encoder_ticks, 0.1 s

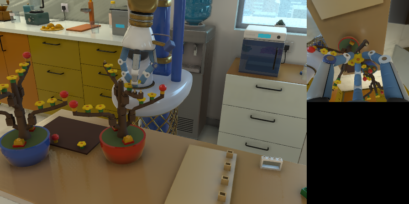R joints -27 35 2 53 -6 92 67, 550 233 314, 3 -9 -100, 78 -63 8, 22, tips 0 -18 145, 17 10 145, -17 10 145. Torso joints 503. Base. Camera 1198 559 585, -84 -35 -42, -39 92 1
1740,2446,2068,2654,1974,3100,2814,22,0,-18,145,17,10,145,-17,10,145,503,0,0,2048

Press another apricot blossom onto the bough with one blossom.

1741,2451,2067,2661,1975,3092,2818,8,0,3,133,-14,-6,124,14,-6,123,503,0,0,2048
